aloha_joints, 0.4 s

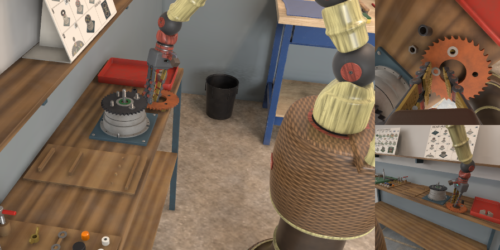R joints 25 31 33 78 24 38 1, 629 -185 33, 17 17 -97, -69 -69 -25, 25. Torso joints 246. Base. Camera 373 1166 800, 7 -84 -54, -99 -12 6
[0.438, 0.542, 0.568, 1.357, 0.423, 0.656, 0.016, 0.19, 0.246, 0.000, 0.000, 0.000]

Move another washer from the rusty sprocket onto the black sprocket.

[0.436, 0.549, 0.569, 1.355, 0.414, 0.653, 0.025, 0.14, 0.246, 0.000, 0.000, 0.000]
